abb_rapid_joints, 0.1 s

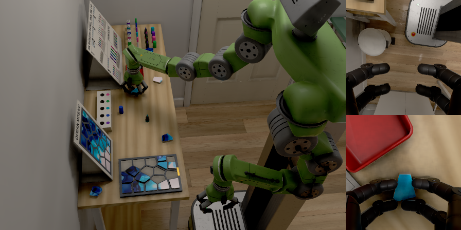R joints 37 34 13 37 149 100 -39, 510 -526 5, 0 0 -100, -87 49 0, 20, tips 18 -16 130, 18 20 131, -18 3 128, -18 -17 129. L joints -2 -47 32 133 110 160 118, 235 192 126, 0 0 -100, -99 -11 0, 40, tips 19 28 131, 18 -28 130, -18 -28 131, -18 28 130. Torso joints 771. Base. Camera 501 768 1302, -10 -65 -75, -99 10 4
T_ROB_R: MoveAbsJ [37.4,33.6,13.2,36.6,149.3,100.1,-39.2], vmax, fine, tool0;
T_ROB_R: g_MoveTo 19.6;
T_ROB_R: Set_thumb [18.1,-15.6,130.0];
T_ROB_R: Set_index [18.4,20.1,130.7];
T_ROB_R: Set_middle [-18.4,3.5,127.6];
T_ROB_R: Set_ring [-18.4,-17.3,129.3];
T_ROB_L: MoveAbsJ [-1.9,-47.3,31.6,132.6,109.8,159.5,118.2], vmax, fine, tool0;
T_ROB_L: g_MoveTo 40.0;
T_ROB_L: Set_thumb [18.6,28.1,130.9];
T_ROB_L: Set_index [18.4,-27.9,130.3];
T_ROB_L: Set_middle [-18.4,-28.2,130.5];
T_ROB_L: Set_ring [-18.4,27.8,130.3];
Set_torso [771.2];
Set_base [0.0,0.0,0.0];

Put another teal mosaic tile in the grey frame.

T_ROB_R: MoveAbsJ [37.5,33.3,13.8,36.9,149.0,100.8,-39.6], vmax, fine, tool0;
T_ROB_R: g_MoveTo 5.0;
T_ROB_R: Set_thumb [18.1,-11.4,127.9];
T_ROB_R: Set_index [18.4,12.7,127.5];
T_ROB_R: Set_middle [-18.4,2.6,127.2];
T_ROB_R: Set_ring [-18.4,-13.3,127.6];
T_ROB_L: Set_index [18.4,-27.9,130.2];
T_ROB_L: Set_middle [-18.4,-28.1,130.4];
T_ROB_L: Set_ring [-18.4,28.0,130.2];
Set_base [0.1,-0.1,0.0];
